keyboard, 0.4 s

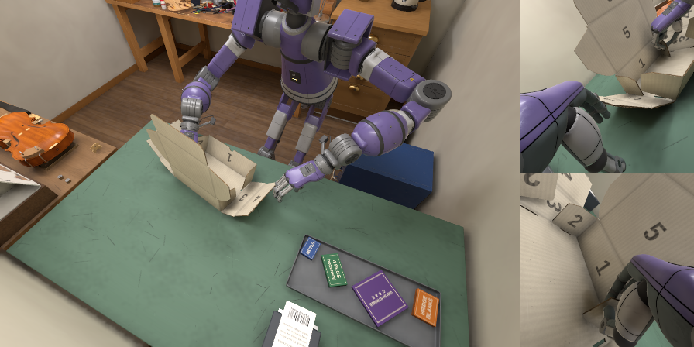R -264 708 557, -25 91 -33, 16 -29 -94, 0, tips 15 37 106, 19 50 108, 6 46 60, -10 43 56. L 91 658 423, -27 96 -7, 89 28 36, 63, tips 15 -8 124, 21 -85 126, 4 -86 125, -13 -86 122. Base. Camera 747, 0 80 60, 100 0 0

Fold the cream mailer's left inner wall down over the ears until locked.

L> a44 f6 w45 k1 q9 j4 x1
